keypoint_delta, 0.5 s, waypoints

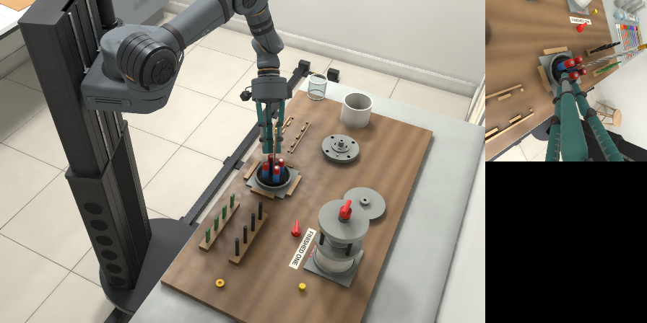R 81 985 1003, 3 71 -70, 5 -70 -71, 26. Base. Camera 1070, 0 72 70, 100 0 0

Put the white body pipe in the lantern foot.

R574439545459548597533535518 B500500500
